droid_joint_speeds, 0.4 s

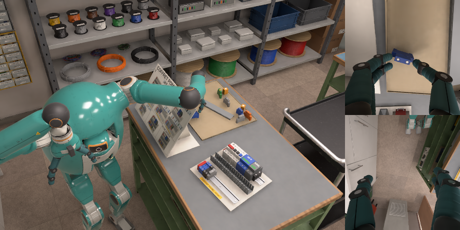R joints 140 78 -73 99 128 -116 -28, 377 -225 385, 0 0 -100, 0 100 0, 126, tips 0 -75 146, 12 74 147, -12 74 147. L joints 121 38 113 123 82 72 -54, 197 556 55, 0 0 -100, 21 98 0, 43, tips 0 31 145, 12 -29 147, -12 -29 147. Torso joints 439. Base. Camera 1066 -432 1215, -54 51 -67, 67 74 2

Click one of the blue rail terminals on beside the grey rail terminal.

[0.00, 0.00, 0.00, 0.00, 0.00, 0.00, 0.00, 0.00, 0.000, 0.000, 0.000, 0.000, 0.000, 0.000, 0.000, 0.000, 0.000, -0.01, 0.00, 0.01, 0.00, 0.01, -0.01, 0.00, 0.81, 0.000, -0.014, -0.003, 0.000, 0.011, -0.003, 0.000, 0.010, -0.003, 0.000, 0.000, 0.000, 0.000]
